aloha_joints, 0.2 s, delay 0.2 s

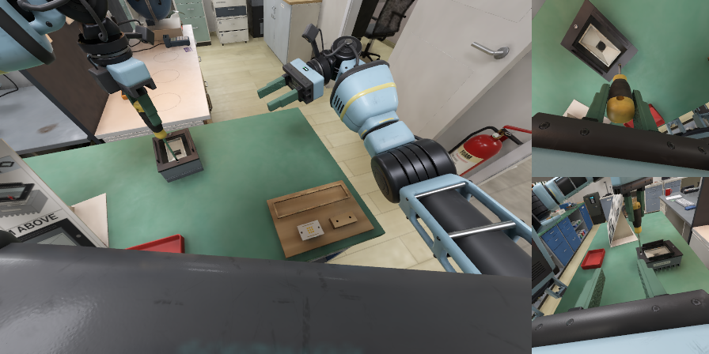R joints 92 0 -29 43 -73 102 -75, 566 27 247, -45 85 -26, 88 47 0, 50. L joints 131 52 -96 97 -77 98 14, 499 298 233, -1 1 -100, -53 -85 0, 33. Torso joints 446. Base. Head 4 55. Camera 163 4 489, 58 4 -82, 6 -100 0
[2.292, 0.904, -1.682, 1.701, -1.341, 1.707, 0.247, 0.30, 1.599, 0.006, -0.502, 0.748, -1.283, 1.779, -1.305, 0.45, 0.446, 0.000, 0.000, 0.000, 0.065, 0.956]

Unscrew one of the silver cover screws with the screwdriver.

[2.341, 0.890, -1.759, 1.696, -1.314, 1.666, 1.202, 0.00, 1.599, 0.005, -0.503, 0.743, -1.283, 1.779, -1.308, 0.45, 0.447, 0.000, 0.000, 0.000, 0.063, 0.954]
